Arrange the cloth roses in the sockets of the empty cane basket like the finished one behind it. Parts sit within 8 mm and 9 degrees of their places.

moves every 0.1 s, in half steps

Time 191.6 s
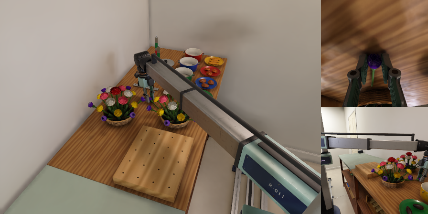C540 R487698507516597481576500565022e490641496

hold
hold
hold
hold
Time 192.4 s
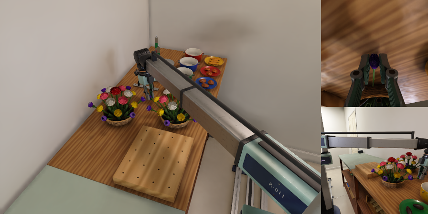C540 R487692507515597482576500565016e490636495

R499422502530498517500
R503426499537496520500
R506430496542496523500
R510432494544496524500
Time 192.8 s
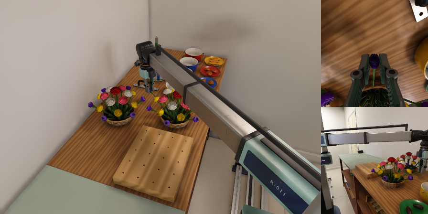C540 R487681507506600500575496566016e496624486

R513434491544496524500
R515434487544496524500
R520438483546496525500
R524444478544496524500
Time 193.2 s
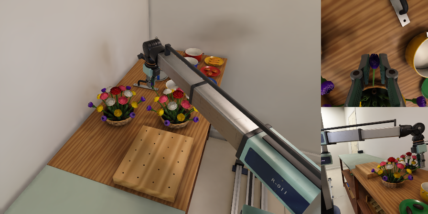C540 R489672506495598520574490566016e505617471

R529464472535496519500
R530486470524498514500
R523500476514500507500
R513504486507500504500
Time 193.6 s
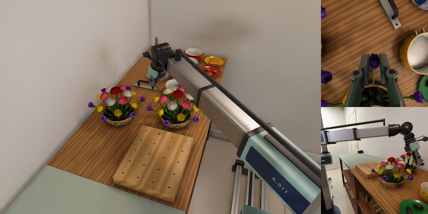C540 R493667501484591538575486565016e514616458

hold
hold
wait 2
R501502498
R503504495
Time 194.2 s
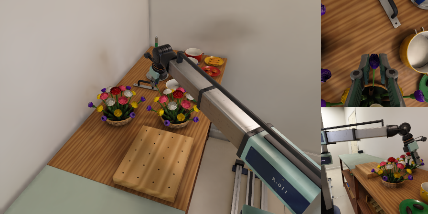C540 R494667501484591539575485565016e515617457

R505508494
R506510492
R506512492
R507512490
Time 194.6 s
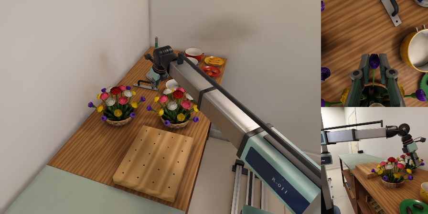C540 R495668500484591539575485565016e516618455

R509512491
R509510491
R509510491
R507510490
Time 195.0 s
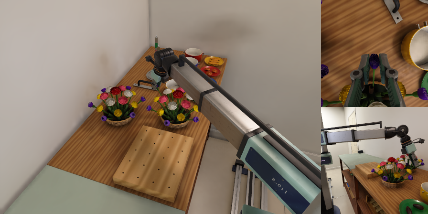C540 R496670498484591539575485565016e517619454

R507512490
R507512490
R508512493
R509510491
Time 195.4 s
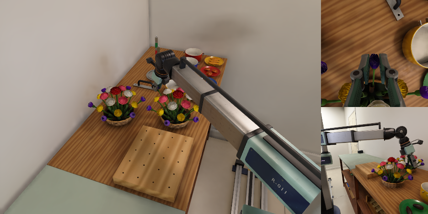C540 R497672497484591539575485565016e518621452

R509510491
R509512491
R507512490
R507512490
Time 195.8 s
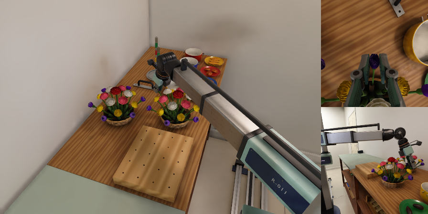C540 R499673495484591539575485565016e520623451

R507510490
R509510491
R508510493
R505508494
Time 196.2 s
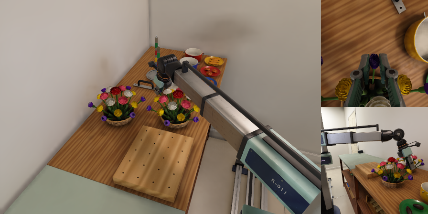C540 R500675494484591539575485565016e521624450

hold
hold
hold
R500500500500500500525
hold
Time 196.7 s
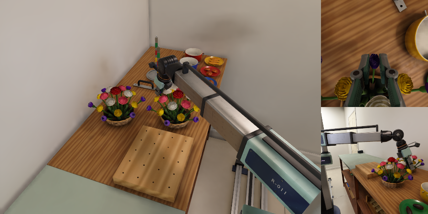C540 R500676493484591539575485565016e521625449

hold
hold
hold
hold
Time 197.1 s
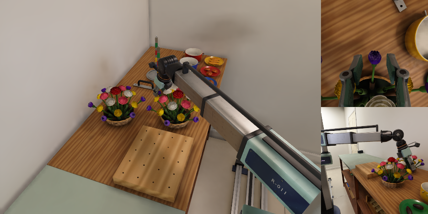C540 R500676493484591539575485565041e521625449

R499498502
R488484510
R477464520
R469430527
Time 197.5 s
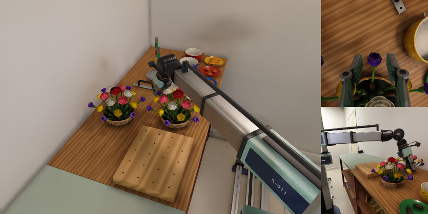C540 R499674495484591539575485565041e520623450

R468398529
R475374523
R483364516
R489378508
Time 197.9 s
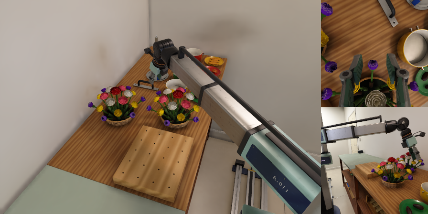C540 R495657498484591539575485565041e516608454

R494400504
R497434501
hold
R500486500
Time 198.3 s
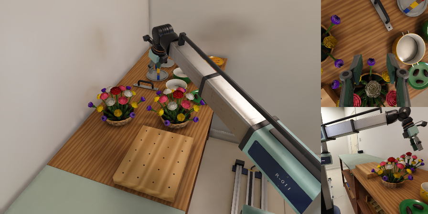C540 R494644499484591539575485565041e515597455

hold
hold
hold
hold
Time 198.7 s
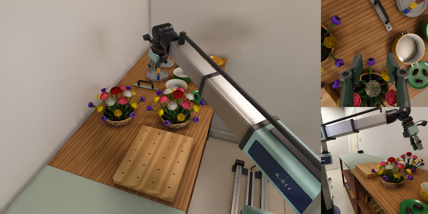C540 R494643499484591539575485565041e515596455

hold
hold
hold
hold
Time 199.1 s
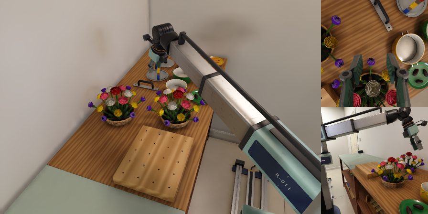C540 R494644499484591539575485565041e515596455

done
